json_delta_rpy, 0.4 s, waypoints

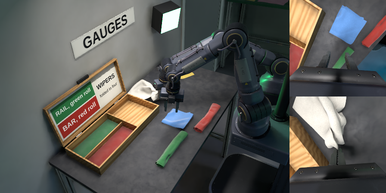R 617 108 49, 19 11 -98, -48 -86 -19, 2. L 437 285 157, 7 0 -100, -90 -43 -6, 45. Base. Camera -94 1193 1068, 48 -63 -62, -82 -56 -7

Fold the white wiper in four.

{"right": {"position": {"x": -40.4, "y": -48.0, "z": 7.0}, "rotation": {"roll": -4.0, "pitch": 0.1, "yaw": 15.5}, "grip": 0.00}, "left": {"position": {"x": 0.0, "y": -0.2, "z": 0.1}}}
